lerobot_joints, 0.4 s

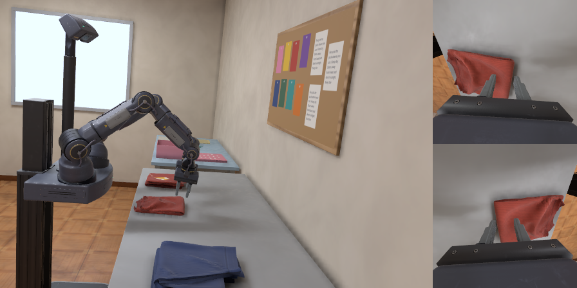R joints -30 63 -32 78 25 56 -93, 530 -57 107, -13 18 -98, -99 0 13, 39. L joints 4 57 16 78 -27 57 -65, 533 102 106, -14 -18 -97, 99 0 -14, 39. Torso joints 584. Base. Camera 483 -1740 642, 11 98 -16, 99 -10 10
{"right_j1.pos": -29.6, "right_j2.pos": 62.8, "right_j3.pos": -32.2, "right_j4.pos": 77.6, "right_j5.pos": 24.7, "right_j6.pos": 56.3, "right_j7.pos": -93.2, "right_grip.pos": 36, "left_j1.pos": 4.1, "left_j2.pos": 57.2, "left_j3.pos": 16.5, "left_j4.pos": 78.5, "left_j5.pos": -26.6, "left_j6.pos": 57.5, "left_j7.pos": -65.2, "left_grip.pos": 36, "t1.pos": 584.0, "forward.pos": 0.0, "left.pos": 0.0, "turn_left.pos": 0.0}

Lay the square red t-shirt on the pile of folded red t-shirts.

{"right_j1.pos": -26.3, "right_j2.pos": 70.0, "right_j3.pos": -31.7, "right_j4.pos": 70.5, "right_j5.pos": 26.0, "right_j6.pos": 58.9, "right_j7.pos": -93.3, "right_grip.pos": 32, "left_j1.pos": 4.3, "left_j2.pos": 64.6, "left_j3.pos": 15.5, "left_j4.pos": 71.3, "left_j5.pos": -26.6, "left_j6.pos": 59.8, "left_j7.pos": -66.8, "left_grip.pos": 32, "t1.pos": 583.7, "forward.pos": -0.1, "left.pos": 0.0, "turn_left.pos": 0.0}
